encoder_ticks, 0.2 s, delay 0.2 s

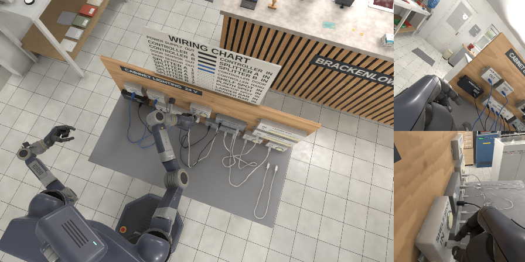R joints -9 66 -36 48 -19 -104 138, 692 -134 216, 65 -10 -75, -19 -98 -4, 0, tips 12 36 123, 16 58 125, 7 45 62, -10 43 56, -22 42 51. L joints 85 28 -22 72 95 -97 2, 397 441 181, 34 -93 -14, -94 -35 0, 19, tips 15 -23 124, 15 -71 125, 6 -43 74, -10 -40 66, -21 -39 60. Torso joints 668. Base. Camera 249 -307 1402, 30 10 -95, 33 -94 0
1942,2794,1638,2594,1828,869,3616,0,12,36,123,16,58,125,7,45,62,-10,43,56,-22,42,51,3014,2364,1792,2872,3125,949,2075,19,15,-23,124,15,-71,125,6,-43,74,-10,-40,66,-21,-39,60,668,0,0,2048

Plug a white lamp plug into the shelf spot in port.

1928,2809,1643,2550,1827,889,3641,0,19,58,114,21,34,113,7,45,62,-10,44,56,-21,41,51,3012,2365,1792,2870,3124,951,2074,19,15,-23,124,15,-71,125,6,-43,73,-10,-40,66,-22,-39,60,668,0,0,2048
